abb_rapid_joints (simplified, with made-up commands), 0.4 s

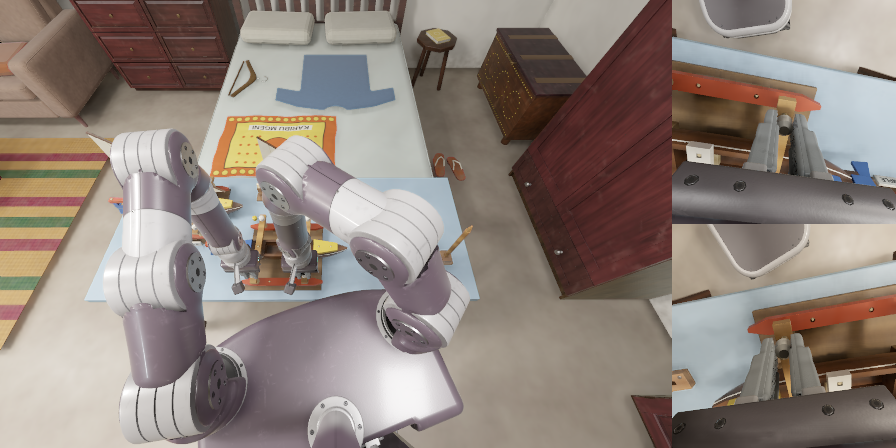R joints -36 33 45 99 -2 4 56, 305 -15 114, 0 0 -100, 31 95 0, 17. L joints -10 56 3 126 0 -4 -8, 354 137 115, -1 0 -100, 30 95 0, 17. Torso joints 828. Base. Head -18 60. Camera 6 -20 907, 47 -16 -87, -31 -95 0
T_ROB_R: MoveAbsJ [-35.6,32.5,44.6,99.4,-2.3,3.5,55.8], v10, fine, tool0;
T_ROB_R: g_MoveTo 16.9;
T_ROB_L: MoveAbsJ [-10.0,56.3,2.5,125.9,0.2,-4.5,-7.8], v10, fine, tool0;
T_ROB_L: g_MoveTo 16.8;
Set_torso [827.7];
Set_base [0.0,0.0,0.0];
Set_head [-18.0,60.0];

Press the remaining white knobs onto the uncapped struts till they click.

T_ROB_R: MoveAbsJ [-35.7,34.1,45.3,98.0,-2.9,2.6,56.5], v30, fine, tool0;
T_ROB_R: g_MoveTo 0.3;
T_ROB_L: MoveAbsJ [-10.0,57.8,3.1,124.9,0.1,-5.6,-7.8], v30, fine, tool0;
T_ROB_L: g_MoveTo 0.0;
